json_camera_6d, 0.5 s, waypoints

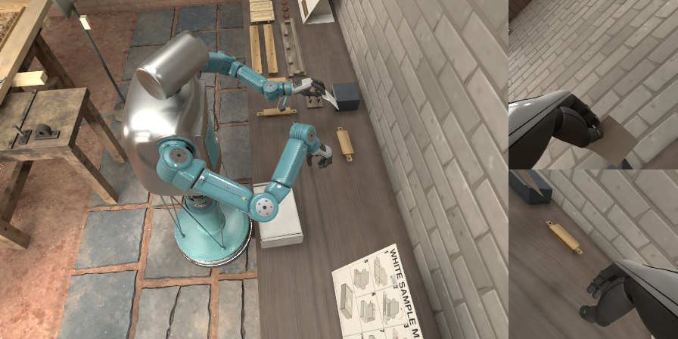R 238 -23 1286, -13 56 82, 99 0 16, 26, tips 15 27 124, 21 67 126, 4 67 126. L 297 -335 1446, 88 25 40, -48 49 73, 0, tips 15 -41 124, 21 -53 125, 4 -51 125. Base. Camera 2058, -6 -55 -83
{"right": {"position": [0.238, -0.023, 1.286], "rotation": [-0.092, -0.830, 0.550, 0.987, -0.004, 0.160], "gripper": 0.026, "thumb": [0.015, 0.027, 0.124], "index": [0.021, 0.067, 0.126], "middle": [0.004, 0.067, 0.126]}, "left": {"position": [0.297, -0.335, 1.446], "rotation": [0.015, 0.835, -0.551, -0.475, 0.490, 0.730], "gripper": 0.000, "thumb": [0.015, -0.041, 0.124], "index": [0.021, -0.053, 0.125], "middle": [0.004, -0.051, 0.125]}, "base": [0.000, 0.000, 0.000]}

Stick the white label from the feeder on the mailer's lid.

{"right": {"position": [0.238, -0.023, 1.286], "rotation": [-0.092, -0.830, 0.550, 0.987, -0.004, 0.160], "gripper": 0.026, "thumb": [0.015, 0.026, 0.124], "index": [0.021, 0.068, 0.126], "middle": [0.004, 0.067, 0.126]}, "left": {"position": [0.206, -0.180, 1.342], "rotation": [-0.048, 0.835, -0.549, -0.418, 0.482, 0.770], "gripper": 0.000, "thumb": [0.016, -0.049, 0.121], "index": [0.020, -0.048, 0.123], "middle": [0.004, -0.046, 0.123]}, "base": [0.000, 0.000, 0.000]}
